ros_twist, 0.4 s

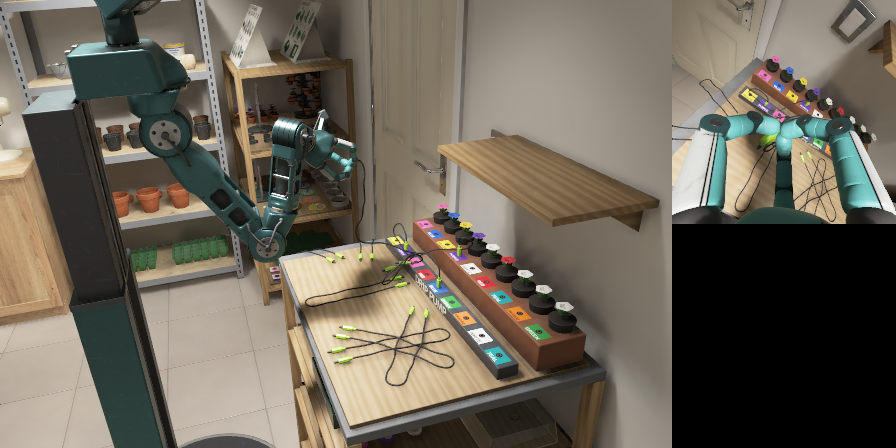R 511 85 341, 80 13 -59, 16 -99 0, 2, tips 0 -14 138, 4 2 137, -7 4 137. Base. Camera 126 -1185 808, 23 87 -43, 96 -28 -5

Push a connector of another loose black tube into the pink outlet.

twist: {linear: {x: 0.000, y: 0.000, z: 0.000}, angular: {x: 0.00, y: 0.00, z: 0.00}}
gripper: {position: 0.000}
thumb: {thumb_x: 0.000, thumb_y: 0.000, thumb_z: 0.000}
index: {index_x: 0.000, index_y: 0.000, index_z: 0.000}
middle: {middle_x: 0.000, middle_y: 0.000, middle_z: 0.000}
cmd_vel: {linear: {x: 0.000, y: 0.000}, angular: {z: 0.000}}
